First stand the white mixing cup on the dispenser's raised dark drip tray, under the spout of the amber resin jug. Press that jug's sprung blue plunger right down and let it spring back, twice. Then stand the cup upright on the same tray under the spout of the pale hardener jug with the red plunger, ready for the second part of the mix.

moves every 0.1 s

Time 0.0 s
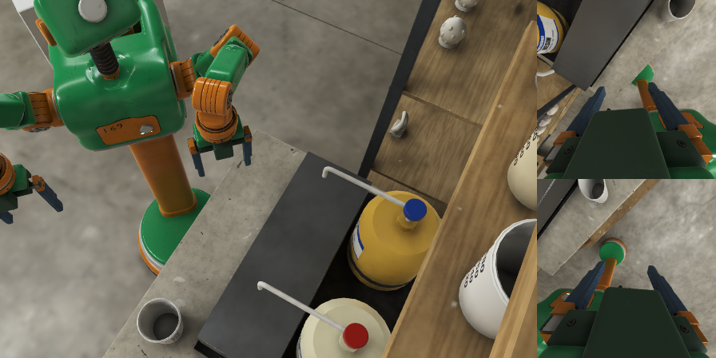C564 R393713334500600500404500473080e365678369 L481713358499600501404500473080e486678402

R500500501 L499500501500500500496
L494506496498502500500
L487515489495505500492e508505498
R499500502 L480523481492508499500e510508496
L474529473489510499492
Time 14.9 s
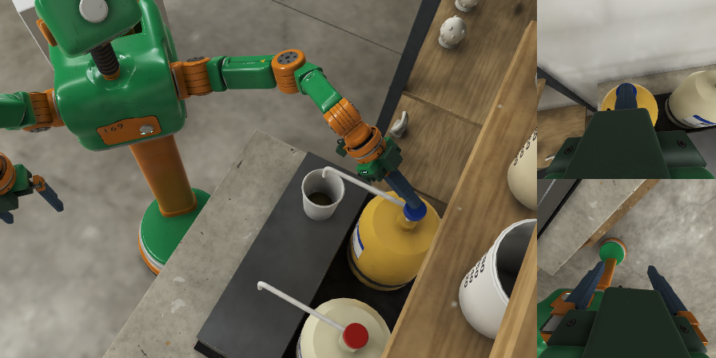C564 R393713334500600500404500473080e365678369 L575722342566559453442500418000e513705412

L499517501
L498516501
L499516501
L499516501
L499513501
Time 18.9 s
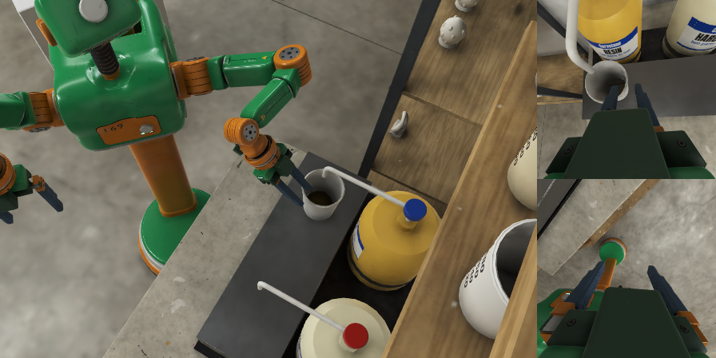C564 R393713334500600500404500473080e366678369 L523752359555580478453509412029e515708416

L516521497500500500496
L515521496500500500496
L513519496500500500496
L510515497499500500496
L504508499499500499496
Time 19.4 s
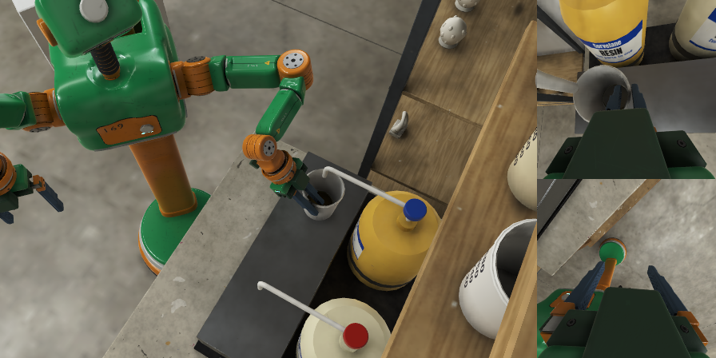C564 R394713334500600500404500473080e366678369 L531762356555581478453509412018e516713417

L500502500500500499497
hold
L499499501500500500496
hold
L499499501499500500497
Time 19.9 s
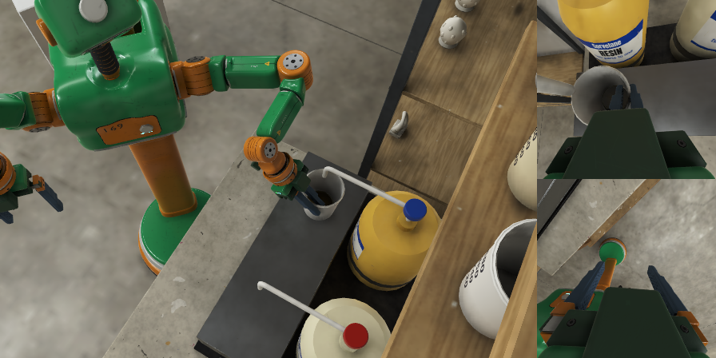C564 R393713334500600500404500473080e366678369 L531763356555580479453509412011e516713417

hold
L499499501500500500497
L499495501
L499490501
L498489501
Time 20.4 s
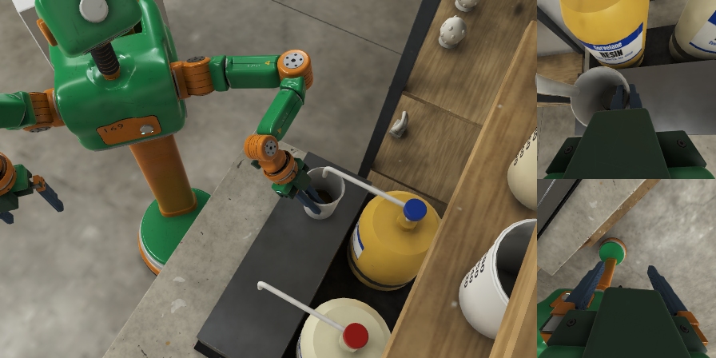C564 R394713334500600500404500473080e366678369 L532761356555581478453509412009e516713417

L498490501
hold
L499498501
hold
hold
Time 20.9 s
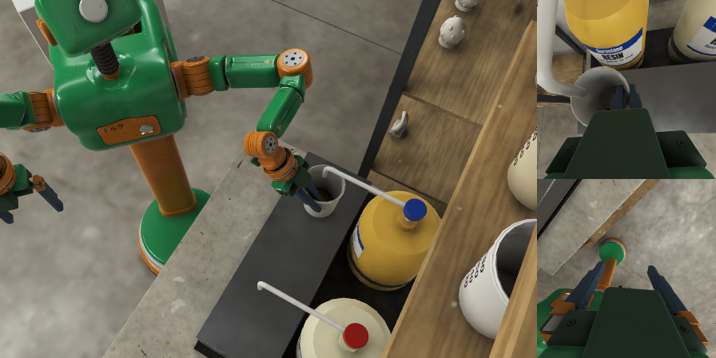C564 R393713334500600500404500473080e366678369 L531758356555581478453509412009e516712417

L490500489500505500500e497492491
L480499475500510500500
L472499464500514499500
L466499457500517500500
L463499454500519500500
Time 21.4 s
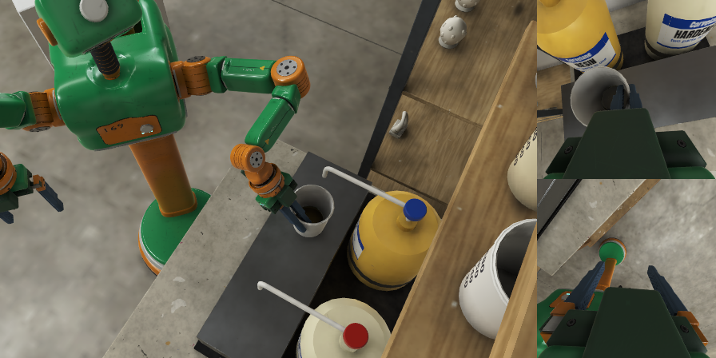C564 R393713334500600500404500473080e365678369 L523759344551580470439509421009e513707406

L463499454499520500500
L463500455499520500500e483494471
L463500454499519500500
L463499454500519500500
L463500455500520501500
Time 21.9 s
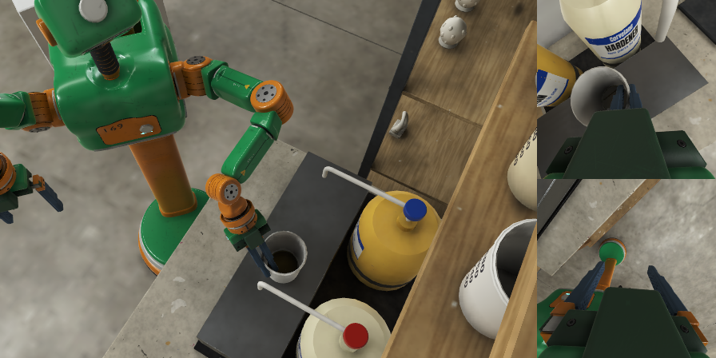C564 R393713334500600500404500473080e365678369 L504759318538581455416510446009e502705389

L465501458499519501500
L469502462498516500500
L479507476499511500500
L490511490499506500500
L497508498
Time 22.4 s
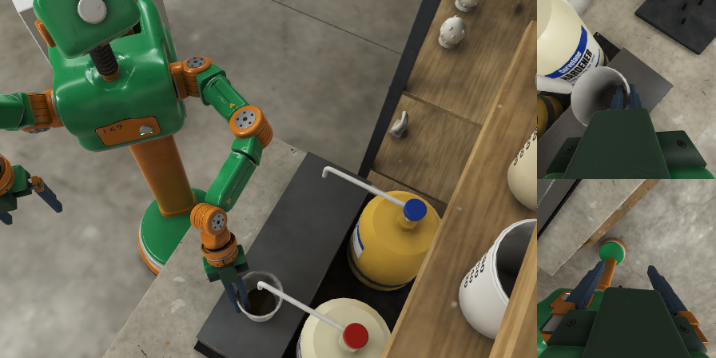C564 R393713333500600500404500473080e365678369 L489762299524581446405509471009e493709379

L499503501
hold
L500500501
L500500501500500500519
hold
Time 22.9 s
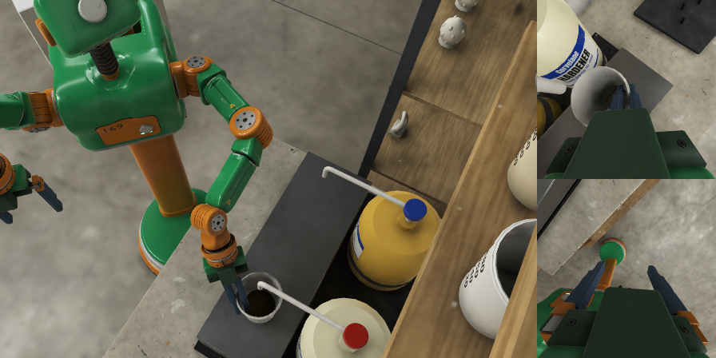C564 R393713334500600500404500473080e365678369 L489763299524581446405509472015e493710379

hold
hold
L499498503
L496489509
L493478516500500500508e503484508
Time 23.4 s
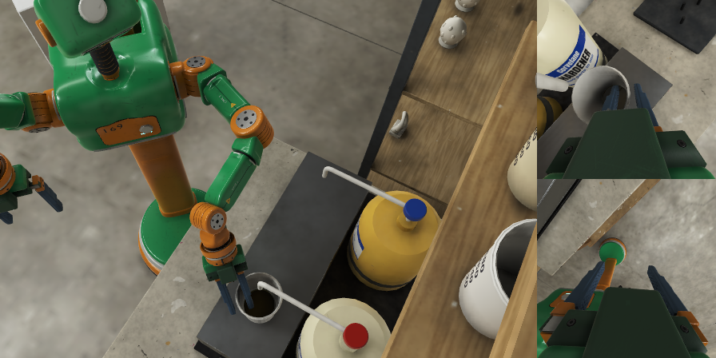C564 R393713334500600500404500473080e365678369 L488762299524581446405509472028e494708380

L489469520500500500500
L487462522500500500518
L487459520
L488459517500500500508
L490467512
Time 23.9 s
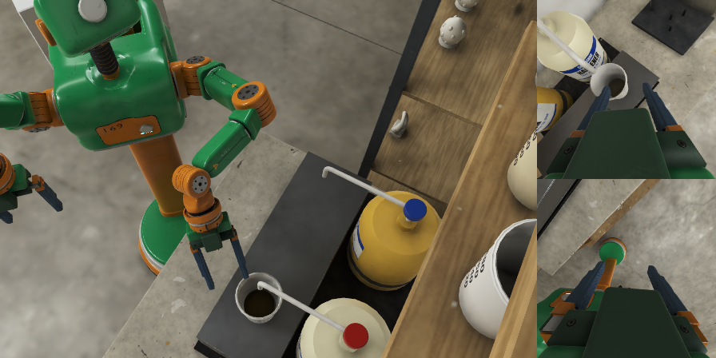C564 R393713334500600500404500473080e365678369 L482741310524580445404509472060e495697386

L493477508
L496488505
hold
L500499501
hold
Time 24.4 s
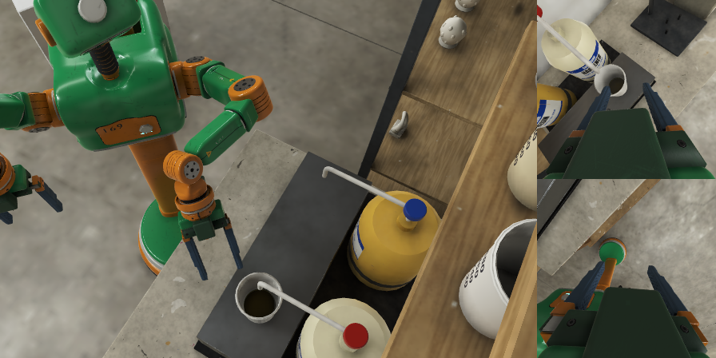C564 R393713334500600500404500473080e365678369 L480735312524580445405509472060e493695387

hold
hold
hold
L501499502
hold
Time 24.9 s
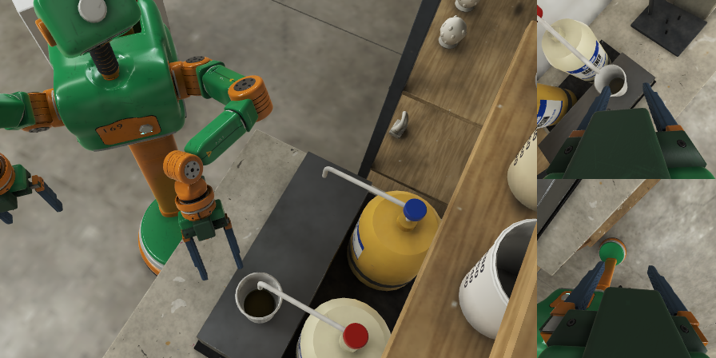C564 R393713334500600500404500473080e365678369 L480735312524580445405509472060e493695387

hold
hold
hold
hold
hold
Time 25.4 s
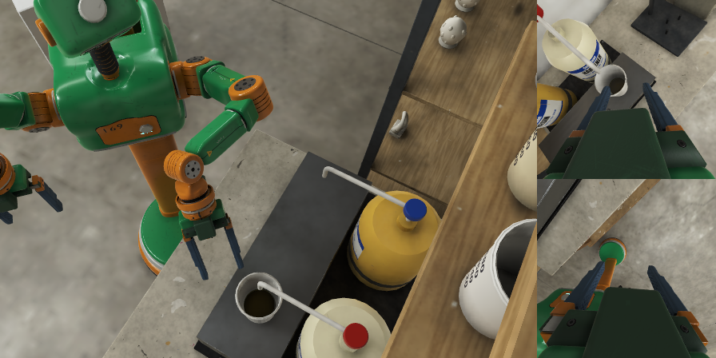C564 R393713334500600500404500473080e365678369 L480734312524580445405509472060e493695387

hold
hold
hold
hold
hold
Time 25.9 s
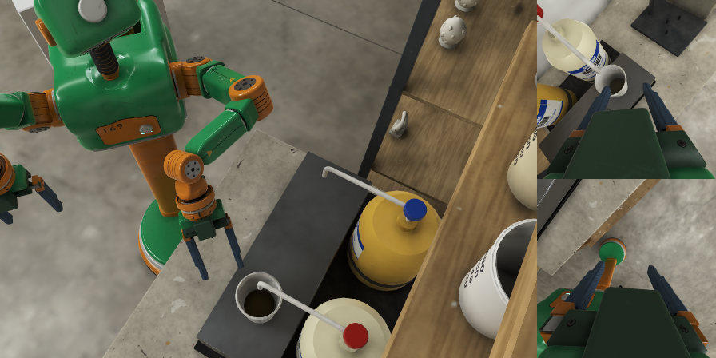C564 R393713334500600500404500473080e365678369 L480734312524580445405509472060e493695387

hold
hold
hold
hold
hold
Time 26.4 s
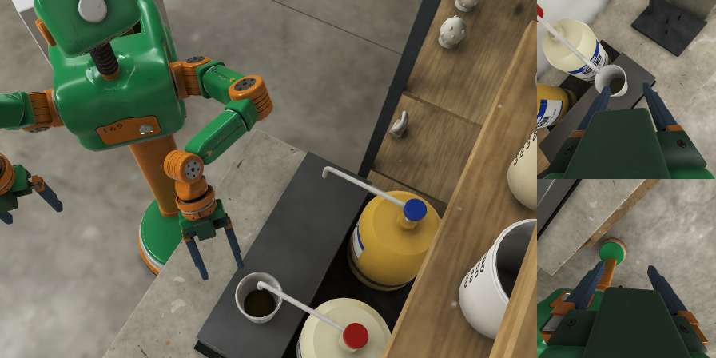C564 R393713334500600500404500473080e365678369 L480734312524580445405509472060e493695387

done
